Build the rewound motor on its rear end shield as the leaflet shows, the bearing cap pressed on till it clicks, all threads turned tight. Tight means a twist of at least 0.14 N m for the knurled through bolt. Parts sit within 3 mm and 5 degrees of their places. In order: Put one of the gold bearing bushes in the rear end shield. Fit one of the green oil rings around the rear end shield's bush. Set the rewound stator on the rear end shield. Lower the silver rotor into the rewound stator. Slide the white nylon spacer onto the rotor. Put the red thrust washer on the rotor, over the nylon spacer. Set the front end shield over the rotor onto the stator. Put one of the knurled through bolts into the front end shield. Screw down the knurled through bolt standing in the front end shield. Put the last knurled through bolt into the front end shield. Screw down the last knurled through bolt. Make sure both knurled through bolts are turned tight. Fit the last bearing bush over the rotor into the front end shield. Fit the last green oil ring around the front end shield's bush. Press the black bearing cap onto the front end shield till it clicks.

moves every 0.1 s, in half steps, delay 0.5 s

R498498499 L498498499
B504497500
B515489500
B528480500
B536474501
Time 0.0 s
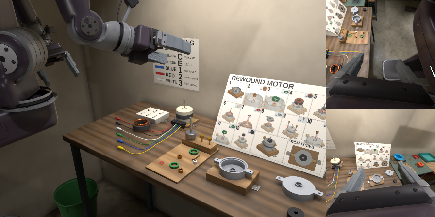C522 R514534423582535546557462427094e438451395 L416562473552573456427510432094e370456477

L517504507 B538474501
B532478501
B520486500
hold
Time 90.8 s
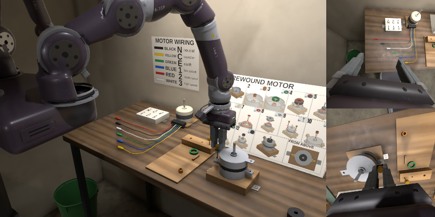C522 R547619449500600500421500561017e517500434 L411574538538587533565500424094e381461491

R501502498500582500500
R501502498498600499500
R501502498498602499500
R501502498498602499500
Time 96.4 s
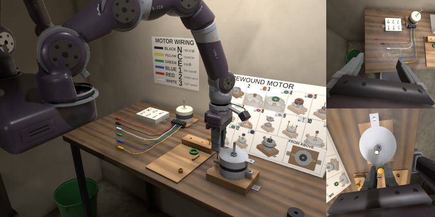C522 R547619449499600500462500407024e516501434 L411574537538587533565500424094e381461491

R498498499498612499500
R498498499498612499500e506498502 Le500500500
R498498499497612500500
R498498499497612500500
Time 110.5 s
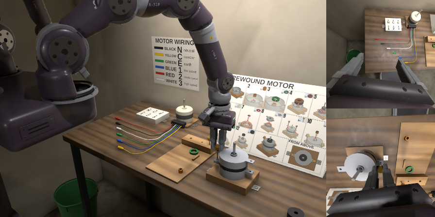C522 R547619449500600500425500566017e514502433 L411574537538587533565500424094e381461491

R497498500498614499500
R497498500498612499500
R497498500498612499500
R497498500498612499500
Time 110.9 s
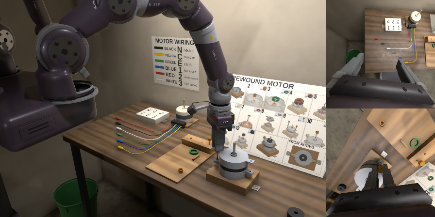C522 R547619449499600500488500599017e514502433 L411574537538587533565500424094e381461491

R497498500498612499500
R497500500500612500500
R497500500500612500500
R497500500498614499500
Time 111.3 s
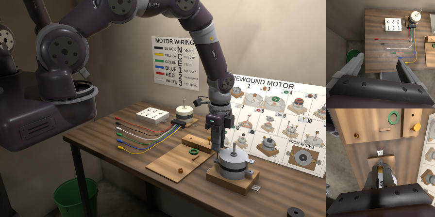C522 R547619449499600500573501568017e514502433 L411574537538587533565500424094e381461491

R497500500497614500500
R497500500497604500500
R497500500498566499500
hold
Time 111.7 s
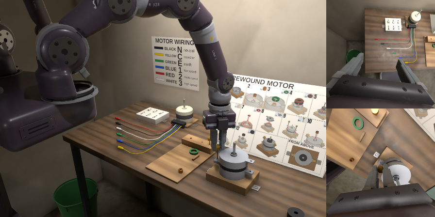C522 R547619449499600500600501492017e514503433 L411574537538587533565500424094e381461491

Re513492503
hold
R497498500502492501510
R497498500502454501507
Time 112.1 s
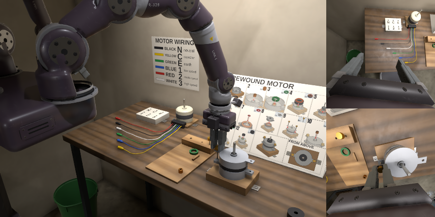C522 R547619449499600500570500429017e514503433 L411574537538587533565500424094e381461491

R497498500503412500500
R497498497503390500500
R498496496502386501500
R500496497502386501500
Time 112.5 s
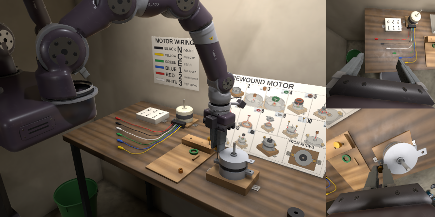C522 R547619449499600500564500423017e514503433 L411574537538587533565500424094e381461491

R498498499503388500500
R497498500503388500500
R498498499503388500500
R498498499502388501500
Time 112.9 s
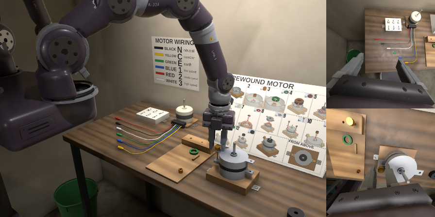C522 R546619449499600500599501485024e514503433 L411574538538587533565500424094e381461491

R498498499502388501500
R500498500503388500500
R498498499503388500500
R498496499500388500500
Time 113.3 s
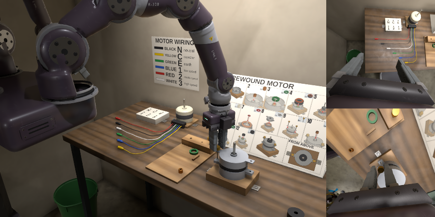C522 R546619449499600500584501555024e514502433 L411574537538587533565500424094e381461491

R498498499500388500500
R497498500503388500500
R497498500502388501500
R498498499502388501500
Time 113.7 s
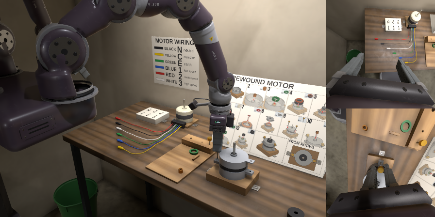C522 R546619449499600500505500600024e514503433 L411574537538587533565500424094e381461491

R498498499502386501500
R498498499503386500500
R498498499503388500500
R497498497503388500500
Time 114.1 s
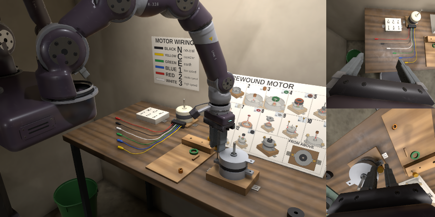C522 R546619449499600500438500578024e514503433 L411574538538587533565500424094e381461491

R498498499500388500500
R498498499500388500500
R498498499503388500500
R498498499503388500500
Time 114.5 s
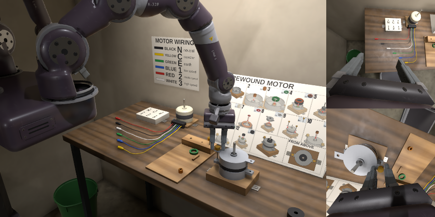C522 R547619449499600500400499496024e514503433 L411574537538587533565500424094e381461491

R498498499502388501500
R497498500502388501500
R497498500503402500487
R498498499501480498500
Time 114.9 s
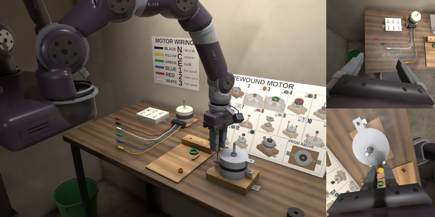C522 R547619449499600500436499423024e514503433 L411574538538587533565500424094e381461491

R498498499498564499500
R498498499498604499500
R498498499498612499500
R498498499498612499500
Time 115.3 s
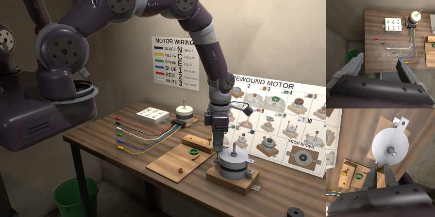C522 R546619449499600500502500400024e514503433 L411574537538587533565500424094e381461491

R498498499497612500500
R498498499497612500500
R498498499498612499500
R498498499498612499500
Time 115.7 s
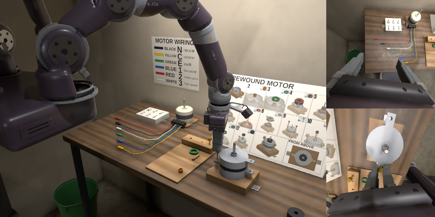C522 R546619449499600500451500413017e514503433 L411574538538587533565500424094e381461491

R498498499500612500500
R498498499500614500500
R497498497497614500500
R497498497497612500500
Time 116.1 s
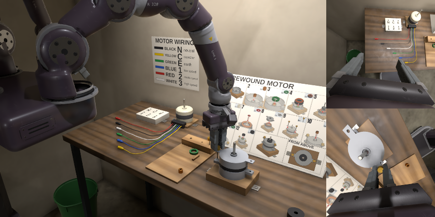C522 R546619449500600500402499478017e514503433 L411574538538587533565500424094e381461491

R497498497497612500500
R497498497498612499500
R496498499498612499500
R497498500498612499500
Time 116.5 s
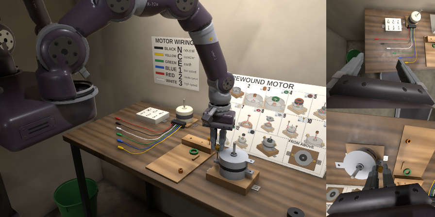C522 R547619449499600500413499549017e514503433 L411574537538587533565500424094e381461491

R497498500497612500500
R497498500499612502500
R497498500498612499500
R497498500498612499500
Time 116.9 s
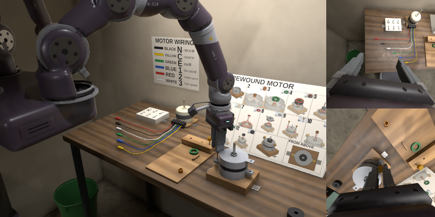C522 R547619449500600500487500599017e514503433 L411574537538587533565500424094e381461491

R497498500498612499500
R497500500498614499500
R497500500498614499500
R497500500498612499500
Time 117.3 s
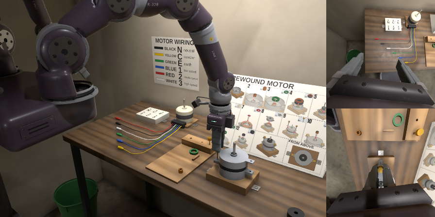C522 R547619449499600500565501576017e514503433 L411574537538587533565500424094e381461491

R497500500498612499500
R497500500498612499500
R497500500500604500500
R497500500500566500500
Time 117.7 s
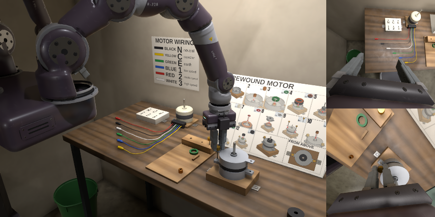C522 R547619449499600500600501503017e514503433 L411574537538587533565500424094e381461491

R498500499500524500500
R498498499500504500500
hold
R497498500500492500510
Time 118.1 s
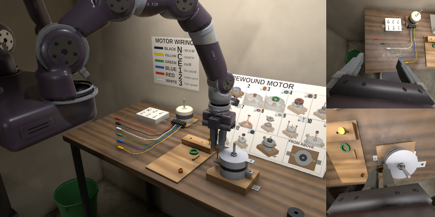C522 R546619449499600500571500430017e514503433 L411574537538587533565500424094e381461491

R497498500500454500507
R498498499502414501500
R498498499503394500500
R498498499503390500500
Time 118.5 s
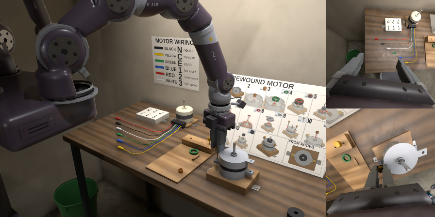C522 R546619449499600500563500422017e514503433 L411574538538587533565500424094e381461491

R498496499502388501500
R498496499502390501500
R498498499503390500500e504498501
R498498499503390500500
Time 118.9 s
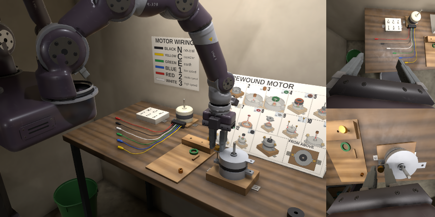C522 R546620449499600500593501464024e514503433 L411574538538587533565500424094e381461491

R498498499502390501500
R498498499502390501500
R497498500503390500500
R498498499503390500500
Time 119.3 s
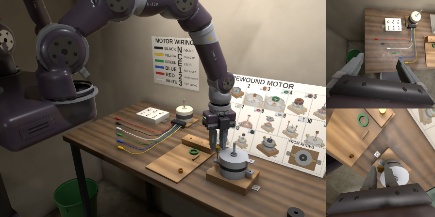C522 R546619449499600500590501544024e514503433 L411574537538587533565500424094e381461491

R498498499502390501500
R498498499502390501500
R500498500503390500500
R500498500503390500500
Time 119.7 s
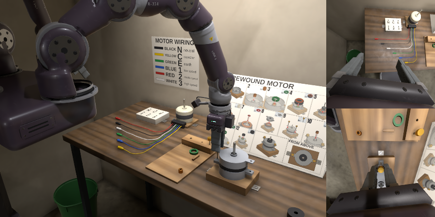C522 R546619449499600500529500596024e514503433 L411574538538587533565500424094e381461491

R498498499501390498500
R496498499501390498500
R496498499502390501500
R498498499502404501487
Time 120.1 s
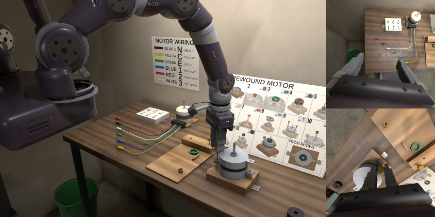C522 R546619449499600500459499591024e514503433 L411574537538587533565500424094e381461491

R498498499500480500500
R498498499498562499500
R498498499498604499500
R498498499498612499500
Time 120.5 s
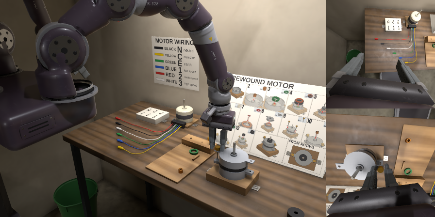C522 R546619449499600500403499523024e514503433 L411574537538587533565500424094e381461491

R498498499498612499500
R498498499497610500500
R498498499497610500500
R497498500498610499500
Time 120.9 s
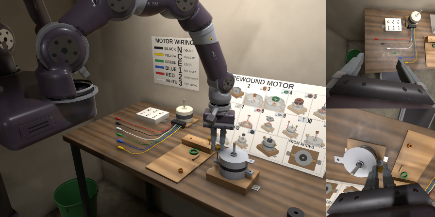C522 R547619449499600500411499545017e514503433 L411574538538587533565500424094e381461491

R497498500498610499500
R497498500498610499500
R498498499498612499500
R497498500498612499500
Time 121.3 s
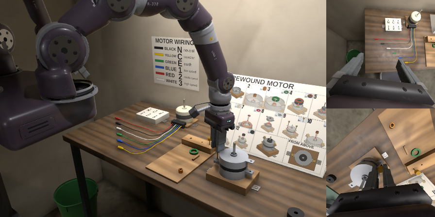C522 R547619449499600499472500596017e514503433 L411574538538587533565500424094e381461491

R497498500498610499500
R497498500498610499500
R497498500498610499500
R497498500498610499500
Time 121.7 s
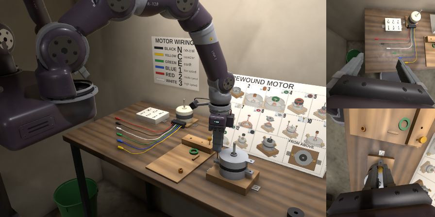C522 R547619449499600500551501586017e514503433 L411574537538587533565500424094e381461491

R497498500498610499500
R497498500500612500500
R498500499498612499500
R498500499498602499500
